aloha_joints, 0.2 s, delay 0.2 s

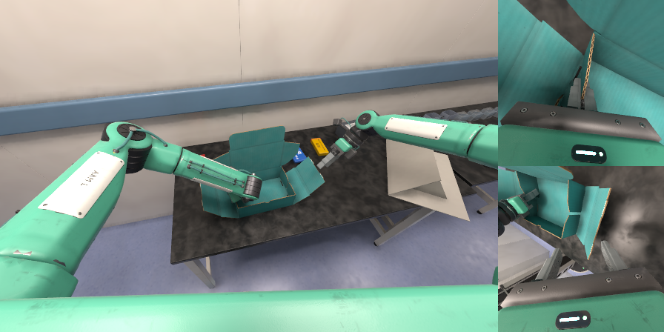R joints 90 53 -113 80 131 -65 -25, 614 -317 178, -14 54 -83, 55 -66 -52, 70. L joints 80 7 -124 89 51 -73 132, 582 34 27, 44 25 -86, 50 -86 0, 3. Torso joints 741. Base. Head -1 49. Camera 132 -5 730, 66 -2 -75, -3 -100 0
[1.403, 0.126, -2.169, 1.561, 0.887, -1.270, 2.298, 0.02, 1.570, 0.930, -1.967, 1.401, 2.279, -1.135, -0.432, 0.64, 0.741, 0.000, 0.000, 0.000, -0.026, 0.851]

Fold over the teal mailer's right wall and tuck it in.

[1.389, 0.124, -2.183, 1.557, 0.841, -1.262, 2.336, 0.03, 1.379, 0.863, -1.851, 1.015, 2.499, -1.341, -0.381, 0.64, 0.741, 0.000, 0.000, 0.000, -0.026, 0.850]
